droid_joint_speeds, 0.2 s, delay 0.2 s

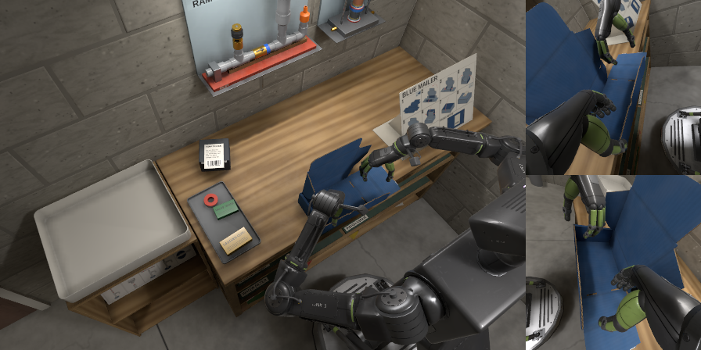R joints 58 55 -64 111 83 -65 5, 419 -151 890, -25 6 -97, 64 76 -12, 66, tips 15 6 125, 21 86 125, 4 87 125, -12 89 122, -27 87 109. L joints 43 35 -47 120 63 -85 16, 382 65 894, -22 -1 -97, -62 77 13, 58, tips 15 -10 124, 21 -83 125, 4 -83 125, -12 -84 121, -27 -86 109. Torso joints 408. Base. Camera 98 551 1990, 43 -28 -86, -53 -85 0

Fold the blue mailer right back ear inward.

[-0.24, 0.25, 0.10, 0.07, -0.14, 0.43, 0.54, 0.40, 0.000, -0.004, 0.000, 0.000, 0.000, 0.000, 0.000, 0.006, 0.000, 0.000, -0.006, 0.000, 0.001, -0.005, 0.001, -0.16, -0.30, -0.30, -0.18, -1.05, 0.23, 0.38, 0.35, 0.000, 0.000, 0.000, 0.000, 0.000, 0.000, 0.000, 0.000, 0.000, 0.000, 0.000, 0.000, 0.000, 0.000, 0.000, 0.000, 0.000, 0.000, 0.00]
